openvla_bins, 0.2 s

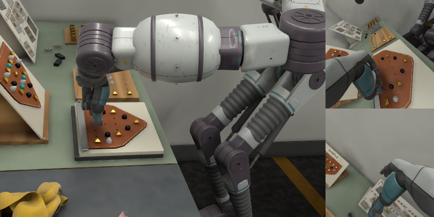R -398 -523 1428, -8 90 42, -91 10 -40, 119, tips 21 -14 152, 30 130 154, 6 130 155. L -170 34 1163, -7 92 38, 31 38 -87, 0, tips 24 -43 134, 27 -71 136, 9 -56 79. Camera 1357, 8 -90 -42

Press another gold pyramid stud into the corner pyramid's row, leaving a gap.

128 128 128 128 128 128 255 128 128 128 128 128 128 128 128 128 128 129 128 128 128 128 1 128 128 128 128 128 128 128 128 128
